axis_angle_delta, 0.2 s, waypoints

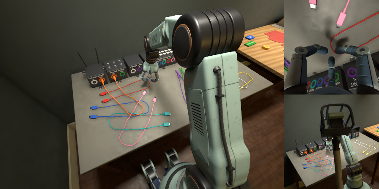R 517 -82 55, 1 0 -100, 87 49 1, 23, tips 0 -19 133, 17 9 133, -17 10 132. Base. Camera 49 180 589, 56 -25 -79, -41 -91 0

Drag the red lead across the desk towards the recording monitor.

position: -0.6 1.1 -3.6; gripper: 2.3; thumb: 0.0 0.0 0.1; index: 0.0 0.0 0.0; middle: 0.0 0.1 0.0
base: 0.0 0.0 0.0
